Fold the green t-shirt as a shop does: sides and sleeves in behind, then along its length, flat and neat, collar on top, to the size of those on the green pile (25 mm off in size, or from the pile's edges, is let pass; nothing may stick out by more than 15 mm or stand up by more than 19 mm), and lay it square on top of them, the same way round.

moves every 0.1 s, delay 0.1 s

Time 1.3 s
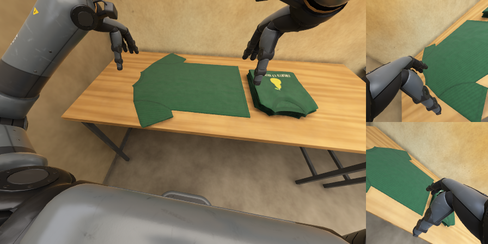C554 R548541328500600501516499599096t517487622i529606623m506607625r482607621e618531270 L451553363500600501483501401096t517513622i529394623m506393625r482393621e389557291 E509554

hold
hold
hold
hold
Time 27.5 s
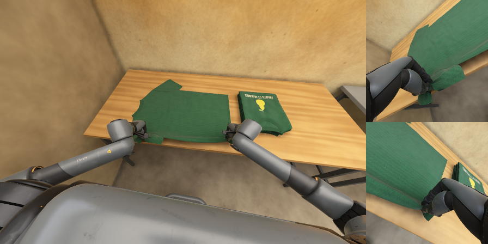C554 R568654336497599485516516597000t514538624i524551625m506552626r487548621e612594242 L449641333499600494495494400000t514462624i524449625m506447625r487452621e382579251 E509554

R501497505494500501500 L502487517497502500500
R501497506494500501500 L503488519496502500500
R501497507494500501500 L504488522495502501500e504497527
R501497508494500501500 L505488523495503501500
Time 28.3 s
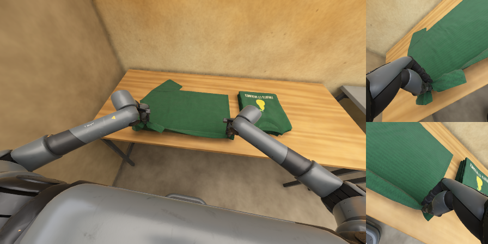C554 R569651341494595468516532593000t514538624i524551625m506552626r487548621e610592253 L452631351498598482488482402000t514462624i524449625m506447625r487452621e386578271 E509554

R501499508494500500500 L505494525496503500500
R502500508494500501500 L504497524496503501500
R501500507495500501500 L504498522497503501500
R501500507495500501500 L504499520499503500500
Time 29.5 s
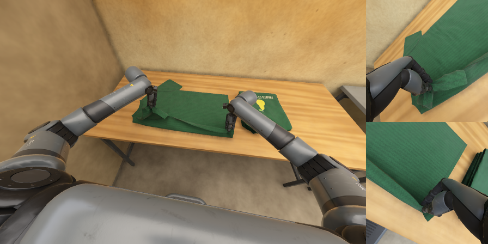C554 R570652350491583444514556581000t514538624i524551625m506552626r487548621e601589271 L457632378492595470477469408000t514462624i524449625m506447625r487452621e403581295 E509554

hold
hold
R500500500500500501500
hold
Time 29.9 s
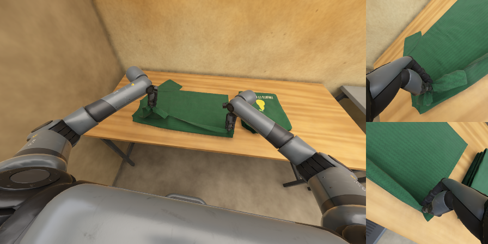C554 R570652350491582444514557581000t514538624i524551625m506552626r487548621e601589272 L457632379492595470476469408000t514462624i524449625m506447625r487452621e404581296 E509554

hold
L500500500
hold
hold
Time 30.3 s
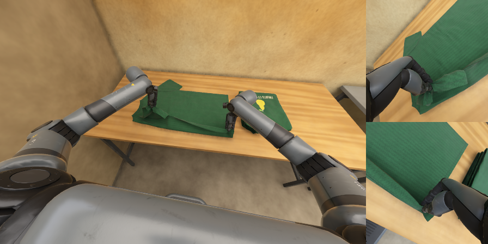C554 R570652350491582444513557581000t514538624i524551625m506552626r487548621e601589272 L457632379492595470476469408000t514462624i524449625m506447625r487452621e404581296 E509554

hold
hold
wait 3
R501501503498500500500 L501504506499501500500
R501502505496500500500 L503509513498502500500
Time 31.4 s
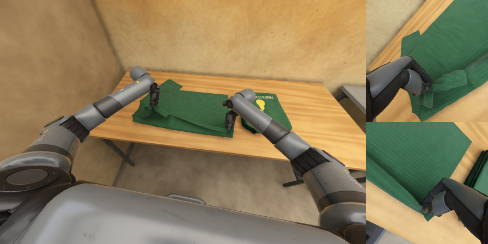C554 R570653352490579439513562578000t514538624i524551625m506552626r487548621e597588276 L458636385490594467474466410000t514462624i524449625m506447625r487452621e410581301 E509554

R501502505496500501500 L503510515498502500500
R501503505496500501500 L503509514499502501500
L503505509
hold
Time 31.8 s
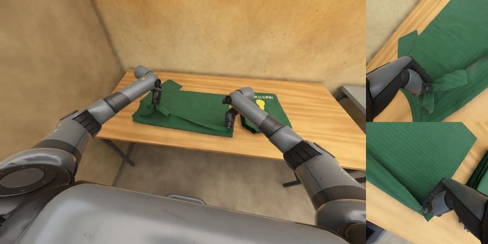C554 R571654355488575434512567574000t514538624i524551625m506552626r487548621e593587281 L460640392489593465471463412000t514462624i524449625m506447625r487452621e418581307 E509554

R500499499 L499499499500500500500
hold
hold
hold
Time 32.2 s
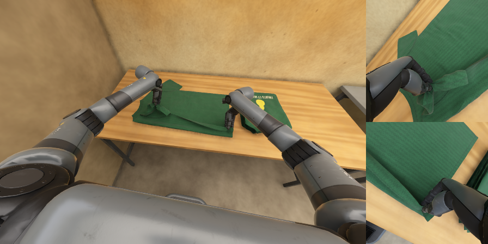C554 R571654355488574434512567573000t514538624i524551625m506552626r487548621e593586282 L460641393488593465470463412000t514462624i524449625m506447625r487452621e419581308 E509554

hold
hold
L500500499
R500499499 L500500498 B501500500
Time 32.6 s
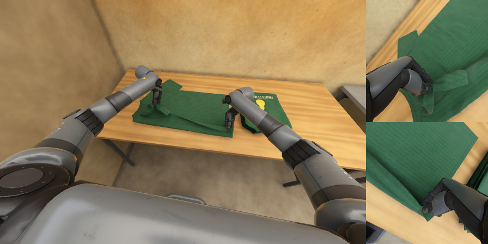C554 R571654355488574434512567573000t514538624i524551625m506552626r487548621e593586281 L460641393488593465471463412000t514462624i524449625m506447625r487452621e419581307 E509554

R500500498 L500500498 B502500500
R500500497 L499500498 B503500500
R500500496 L499500496 B504500500
R499500495 L499500495 B505500500
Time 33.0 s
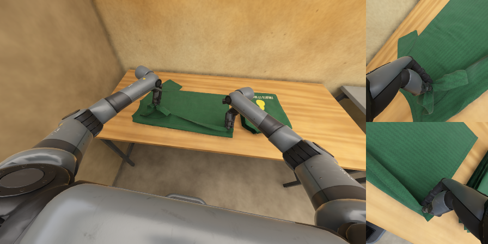C554 R571654354488574434512567573000t514538624i524551625m506552626r487548621e593587281 L460641392488593465471463412000t514462624i524449625m506447625r487452621e419581307 E509554

R499500493 L499500494 B506500500
R499500492 L500500493 B507500500
R499500492 L499500492 B508500500
R499500491499500500500 L498499491 B509500500
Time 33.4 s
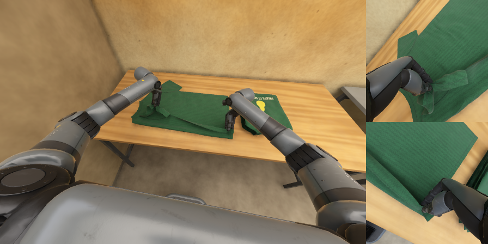C554 R570654351488574434512567574000t514538624i524551625m506552626r487548621e595588278 L459641389488593465471463412000t514462624i524449625m506447625r487452621e416582305 E509554

R498500490 L498500490 B510500500
R498500490 L498500489 B511500500
R498500489 L498499489 B512500500
R498500488e510500491 L498500488e490498494 B512500500
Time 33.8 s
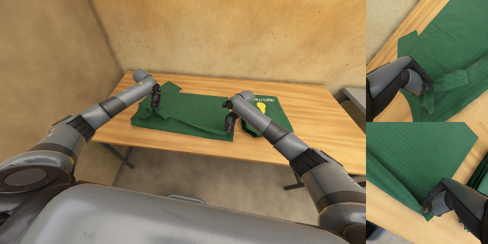C554 R570654347489574434512567573000t514538624i524551625m506552626r487548621e598589275 L458641385488593465471463412000t514462624i524449625m506447625r487452621e412583302 E509554

R498500487 L499500487 B513500500
R498500486 L498500486 B513500500
R498499486 L497500486 B514500500
R497500485 L497500486 B515500500
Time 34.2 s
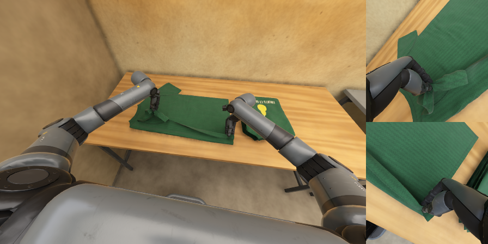C554 R569654342489574434512567573000t514538624i524551625m506552626r487548621e601589270 L458641379488593465471463412000t514462624i524449625m506447625r487452621e407582298 E509554

R497500485 L498500485 B516500500
R498500484 L498500485 B516500500
R498500484 L498500484 B516500500
R497500484 L497500484 B516500500
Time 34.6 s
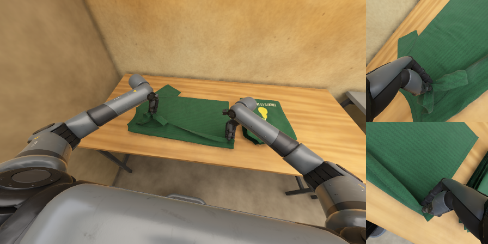C554 R568654335489574434512567573000t514538624i524551625m506552626r487548621e605591265 L457641373488593465471463412000t514462624i524449625m506447625r487452621e403583294 E509554

R497500483 L497500483 B516500500
R497500483 L497499484 B517500500
R497500483 L498500483 B517500500
R498500484 L497500483 B517500500
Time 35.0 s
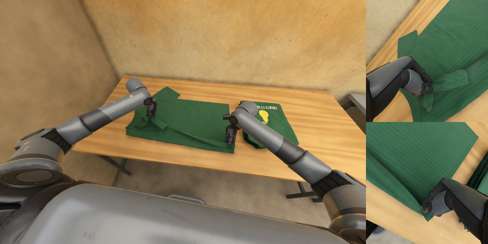C554 R566654328489574434512567573000t514538624i524551625m506552626r487548621e608592259 L455641366488593465470463412000t514462624i524449625m506447625r487452621e398583289 E509554

R498500483 L497500484 B517500500
R497499483 L497499483 B517500500
R497499484 L498500483 B517500499
R497500483 L498500484 B516500500
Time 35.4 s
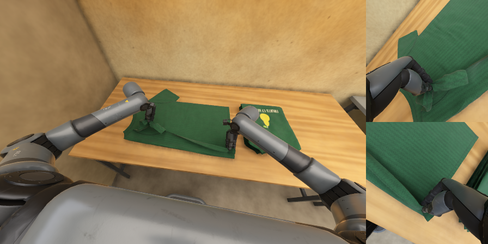C554 R565654320489574434512567573000t514538624i524551625m506552626r487548621e610592254 L454641358488593465471463412000t514462624i524449625m506447625r487452621e394582284 E509554

R498500484 L497500485 B516500500
R498500484 L497500484 B516500500
R497500485 L497500484 B516500500
R497500485 L498500485 B515500500
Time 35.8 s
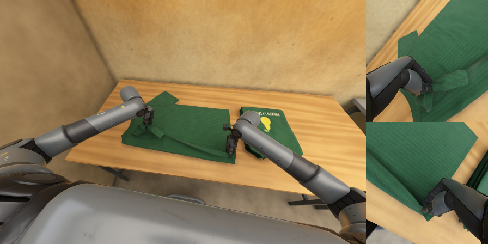C554 R564654313489574434512567573000t514538624i524551625m506552626r487548621e612592248 L453641351488593465471463412000t514462624i524449625m506447625r487452621e390580279 E509554

R498500485 L498500486 B514500500
R498500486 L498499487 B514500500
R498500487 L498499487 B513500500
R498500488 L498500487 B512500500
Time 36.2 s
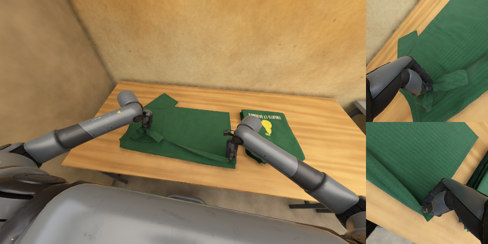C554 R563654307489574434512567573000t514538624i524551625m506552626r487548621e614591243 L452641345488593465470463412000t514462624i524449625m506447625r487452621e387579275 E509554

R498500488 L498500488 B512500500
R498499489 L498500489 B511500500
R498500490 L498500491 B510500500
R499500491 L498500491 B509500500
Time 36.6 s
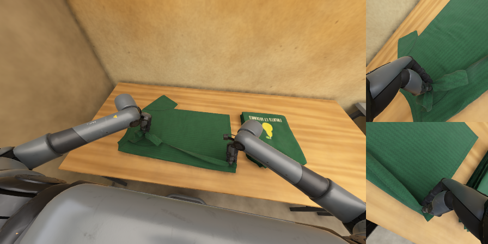C554 R562654302489574434512567573000t514538624i524551625m506552626r487548621e615591240 L451641339488593465470463412000t514462624i524449625m506447625r487452621e385577271 E509554

R499500492 L499500491 B509500500
R499500493 L499500492e496494496 B508500500
R499500493 L499500494e497494498 B506500500
R499500494 L499500495 B505500500
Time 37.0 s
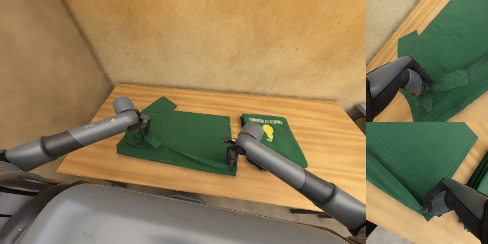C554 R561654298489574434512567573000t514538624i524551625m506552626r487548621e616590237 L450641336488593465471463412000t514462624i524449625m506447625r487452621e383575269 E509554

R499499495 L499499495 B504500500
R499499496 L499499496 B503500500
L500500498 B502500500
R500500499 L500500499
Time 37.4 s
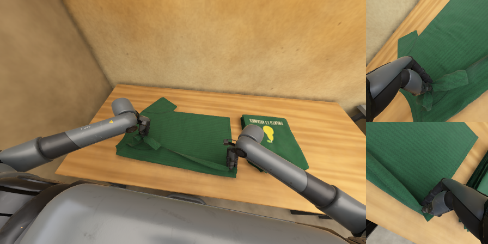C554 R561654296489574434512567573000t514538624i524551625m506552626r487548621e616590236 L450641334488593465470463412000t514462624i524449625m506447625r487452621e382574267 E509554

hold
R500500499
hold
hold
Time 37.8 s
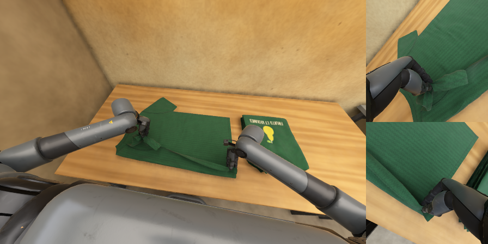C554 R561654296489574434512567573000t514538624i524551625m506552626r487548621e616590236 L450641334488593465470463412000t514462624i524449625m506447625r487452621e382574267 E509554

hold
E500505
E499519
E498532
E498532
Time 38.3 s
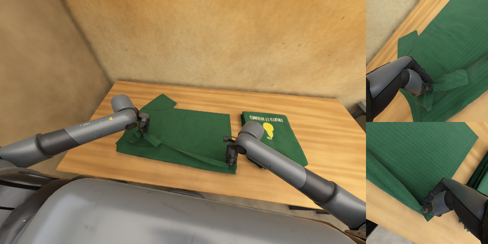C557 R561653297489574434512567573000t514538624i524551625m506552626r487548621e616589236 L450640334489593465471463412000t514462624i524449625m506447625r487452621e382573268 E509557

hold
hold
hold
hold
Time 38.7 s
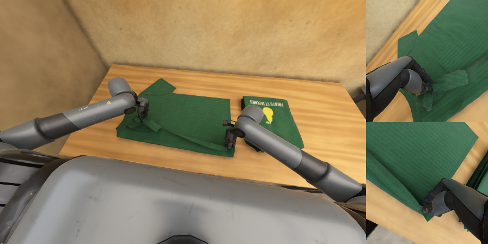C562 R560652299489574434512567573000t514538624i524551625m506552626r487548621e616588239 L449639336489593465471463412000t514462624i524449625m506447625r487452621e382572269 E509562

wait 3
R500501502498500500500 L501504505495501502500
R501502504495500501500 L503508509491502503500
R501503506494500501500 L504510512489502504500
R501502507494500501500 L504510511489502504500
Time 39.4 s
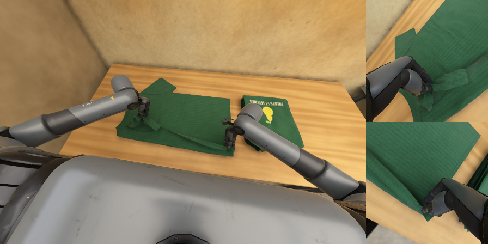C562 R561652300489572431511570571000t514538624i524551625m506552626r487548621e616588241 L450640338486590459471456415000t514462624i524449625m506447625r487452621e385574274 E509562

R501502505494500501500 L504509510489503504500
R501502504495500501500 L503509508490503504500
R501503503495500501500 L503510508490502504500
R501503504495500501500 L503510508490502504500
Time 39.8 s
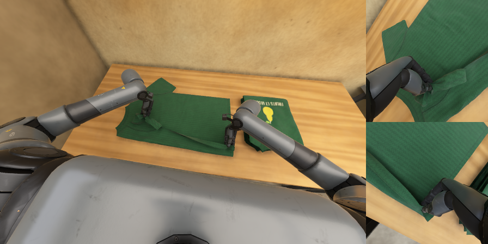C562 R561653301488565425510576564000t514538624i524551625m506552626r487548621e614590245 L451644341479581445471441425000t514462624i524449625m506448625r487452621e392579284 E509562

R501503504495500500500 L503510507490502504500
R500502504495500500500 L502510506490502504500
R500502503496500501500 L502510506491502504500
R500503503496500501500 L502510506491502504500
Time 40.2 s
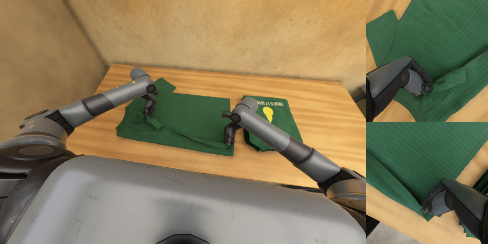C562 R561654303487559420510581558000t514538624i524551625m506552626r487548621e612591249 L452649344472569434473428436000t514462624i524449625m506448625r487452621e401582292 E509562

R501503503496500501500 L502511505491502504500
R501504503495500501500 L502511505491502504500
R501504502495500500500 L502511504491502504500
R500503502496500500500 L501510503492502504500
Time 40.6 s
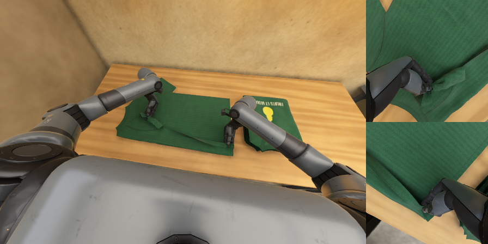C562 R561655304486553417508585553000t514538624i524551625m506552626r487548621e610592253 L453653346466557425476418448000t514462624i524449625m506448625r487452621e410584299 E509562

R500502501 L500506502495501503500
hold
L500500499
hold
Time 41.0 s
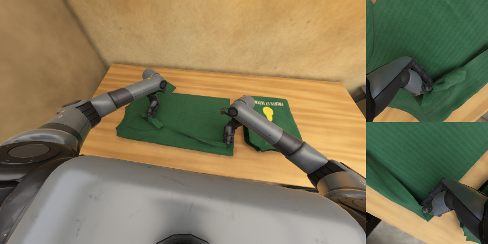C562 R561656304486550415508587549000t514538624i524551625m506552626r487548621e608592254 L453656347463549421479413455000t514462624i524449625m506448625r487452621e416585303 E509562

hold
hold
hold
hold
